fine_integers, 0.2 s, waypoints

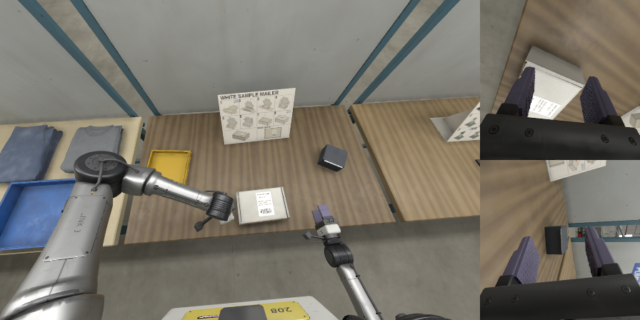R 278 -362 155, 98 4 -21, 21 1 98, 60. L 297 54 194, 1 0 -100, 94 35 1, 60. Base. Head -4 66. Camera 219 -4 894, 41 -3 -91, -7 -100 0
27832,-36212,15530,13396,13963,11359,5951,29656,5380,19390,17886,25735,63,6001,0,0,0,-709,11519

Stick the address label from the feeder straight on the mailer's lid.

28331,-37457,15706,13402,13940,11311,5951,29431,7555,20079,17498,26113,-1,6001,-3,10,0,-704,11518
